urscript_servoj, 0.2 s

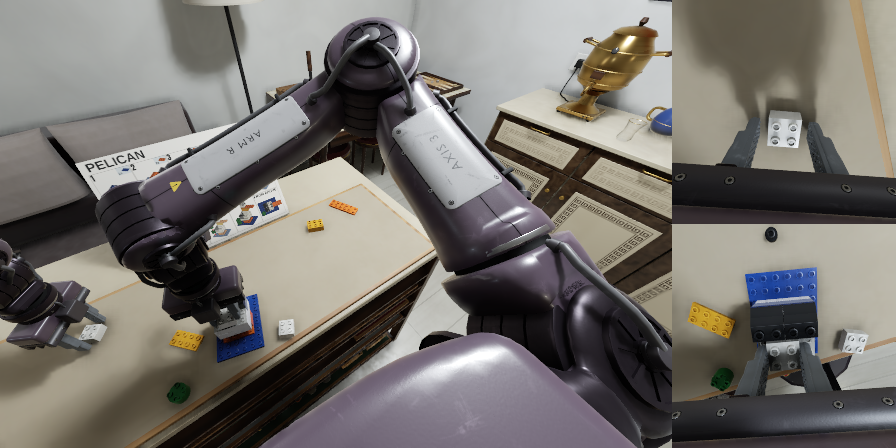R joints 115 7 -112 104 -67 19 21, 406 25 107, 0 0 -100, -25 -97 0, 31. L joints 103 36 -125 73 -66 18 11, 578 287 31, 0 0 -100, 89 -46 0, 49. Torso joints 710. Base. Camera 123 -42 581, 56 -38 -73, -56 -83 0
servoj([1.9991, 0.1304, -1.9473, 1.8138, -1.1607, 0.3321, 0.3590]) # right
rq_move(184) # right
servoj([1.7994, 0.6212, -2.1849, 1.2783, -1.1567, 0.3100, 0.1866]) # left
rq_move(142) # left
set_torso([0.710])
set_base([0.000, 0.000, 0.0000])

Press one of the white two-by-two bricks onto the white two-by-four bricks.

servoj([1.9968, 0.1387, -1.9512, 1.8208, -1.1581, 0.3257, 0.3567]) # right
rq_move(254) # right
servoj([1.7993, 0.6198, -2.1851, 1.2763, -1.1564, 0.3115, 0.1864]) # left
set_base([0.000, 0.000, -0.0001])
